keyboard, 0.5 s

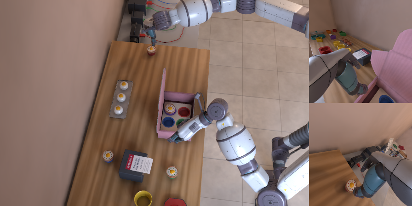R -35 1458 1414, 1 100 0, -37 1 93, 41, tips 22 16 154, 21 100 155, 9 54 93. L 82 1449 795, -43 85 29, 58 1 82, 41, tips 21 -16 153, 21 -100 155, 8 -54 93. Base. Camera 1582, -1 83 55, 100 1 0

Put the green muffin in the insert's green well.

L> a1 f6 s122 k5 e2 l7
